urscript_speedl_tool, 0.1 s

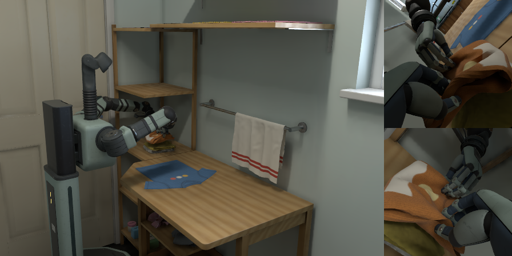R -163 621 2192, -8 96 28, -26 -29 92, 2, tips 14 35 103, 19 50 106, 3 49 105, -11 44 103. L -215 619 2281, 19 95 -24, -63 31 71, 2, tips 14 -35 103, 18 -51 106, 4 -49 105, -11 -46 103. Base. Camera 726, 0 25 97, 100 -1 0

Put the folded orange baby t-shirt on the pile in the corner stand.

speedl(in_tool([-0.008, 0.013, 0.021, 0.00, 0.00, 0.00]), a=5) # right
rq_move(255) # right
set_thumb([0.000, 0.000, 0.000]) # right
set_index([0.000, 0.000, 0.000]) # right
set_middle([0.000, 0.000, 0.000]) # right
set_ring([0.000, 0.000, 0.000]) # right
speedl(in_tool([-0.016, 0.018, 0.013, 0.00, 0.00, 0.00]), a=5) # left
rq_move(255) # left
set_thumb([0.000, 0.000, 0.000]) # left
set_index([0.000, 0.000, 0.000]) # left
set_middle([0.000, 0.000, 0.000]) # left
set_ring([0.000, 0.000, 0.000]) # left
set_base([0.000, 0.000, 0.00])
